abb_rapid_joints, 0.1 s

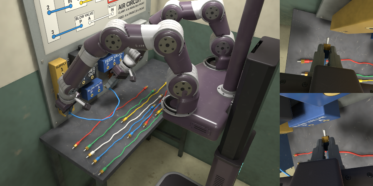R joints -22 26 62 63 -65 -17 98, 516 63 954, 42 46 -78, 1 -86 -50, 12. L joints 28 23 57 65 -130 -26 111, 513 346 974, 41 -16 -90, 2 -98 19, 13. Torso joints 815. Base. Camera -219 857 1693, 45 -67 -59, -81 -58 3
T_ROB_R: MoveAbsJ [-22.4,26.2,61.8,63.5,-65.0,-17.0,97.8], vmax, fine, tool0;
T_ROB_R: g_MoveTo 12.3;
T_ROB_L: MoveAbsJ [28.2,22.9,57.3,64.6,-130.2,-26.2,111.4], vmax, fine, tool0;
T_ROB_L: g_MoveTo 13.1;
Set_torso [814.5];
Set_base [0.0,0.0,0.0];

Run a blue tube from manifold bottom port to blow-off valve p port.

T_ROB_R: MoveAbsJ [-23.7,27.6,61.2,62.4,-64.2,-16.3,98.1], vmax, fine, tool0;
T_ROB_R: g_MoveTo 0.1;
T_ROB_L: MoveAbsJ [27.2,23.0,58.3,64.3,-128.7,-25.2,110.6], vmax, fine, tool0;
T_ROB_L: g_MoveTo 0.0;
Set_base [0.1,-0.1,0.0];
